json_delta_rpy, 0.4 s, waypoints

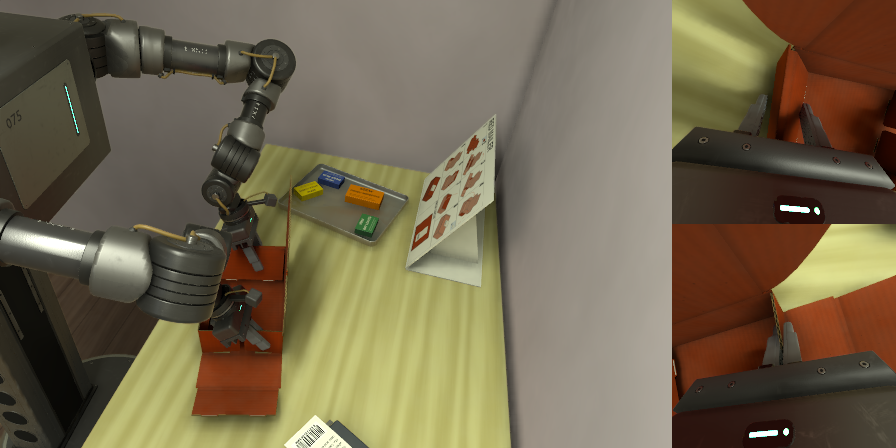R 503 -47 38, 59 5 -80, 8 -100 0, 2. L 440 180 48, 41 -8 -91, 10 -99 13, 46. Base. Camera 661 -691 917, -4 77 -64, 99 12 8

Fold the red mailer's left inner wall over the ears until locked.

{"right": {"position": {"x": 0.5, "y": 1.1, "z": -1.8}, "rotation": {"roll": 0.2, "pitch": -1.6, "yaw": 0.2}, "grip": 0.00}, "left": {"position": {"x": 3.0, "y": 15.0, "z": -13.3}, "rotation": {"roll": 7.8, "pitch": -1.8, "yaw": 0.4}, "grip": 0.07}, "base": {"forward": -0.1, "left": 0.0, "turn_left": 0.0}}
